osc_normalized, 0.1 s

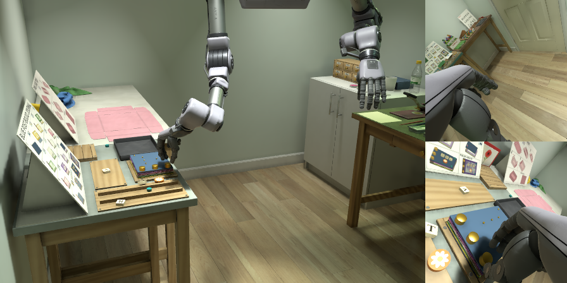R 333 -332 61, -5 -7 -100, -53 -84 8, 25, tips 15 27 124, 22 66 125, 5 67 125, -11 40 66, -27 38 59. L 217 314 266, 0 0 -100, -100 0 0, 96, tips 15 12 123, 26 -105 124, 5 -106 125, -16 -106 122, -40 -102 103. Base. Camera 1615 54 595, -93 -16 -33, -17 98 0

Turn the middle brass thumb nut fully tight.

[0.005, -0.008, 0.013, 0.015, -0.005, 0.056, 0.47, 0.000, 0.000, 0.000, 0.000, 0.000, 0.000, 0.000, 0.000, 0.000, 0.000, 0.000, 0.000, 0.000, 0.000, 0.000, 0.000, 0.000, 0.000, 0.000, 0.000, 0.000, -1.00, 0.000, 0.000, 0.000, 0.000, 0.000, 0.000, 0.000, 0.000, 0.000, 0.000, 0.000, 0.000, 0.000, 0.000, 0.000, 0.000, 0.000, 0.000]
